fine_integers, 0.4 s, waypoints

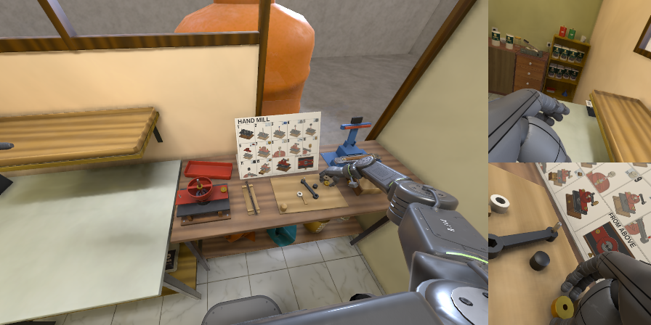R 552 -486 24, 0 0 -100, 81 59 1, 30, tips 13 18 104, 20 61 105, 5 61 105, -8 34 55, -18 33 50. L 398 419 482, 79 25 -56, 30 -95 0, 81, tips 13 10 103, 18 -89 104, 3 -89 105, -11 -90 102, -24 -88 86. Base. Head -9 46. Camera 133 -13 667, 69 -10 -72, -15 -99 0
55243,-48640,2372,14194,28008,82,2990,1255,1840,10448,1979,6104,10544,518,6076,10506,-830,3401,5533,-1782,3262,5005,39835,41938,48185,-26227,-4042,-13954,8060,1263,1030,10332,1775,-8899,10427,335,-8948,10526,-1057,-9014,10209,-2365,-8790,8573,0,0,0,-1503,7993

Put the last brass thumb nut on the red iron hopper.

55240,-48646,2381,14193,28009,84,1761,1258,2322,10448,1980,5290,10547,517,5310,10509,-833,3405,5480,-1767,3284,4990,39823,41935,48189,-26226,-4048,-13969,8060,1263,1028,10332,1775,-8898,10428,335,-8947,10526,-1057,-9014,10208,-2365,-8789,8573,1,4,0,-1359,7997
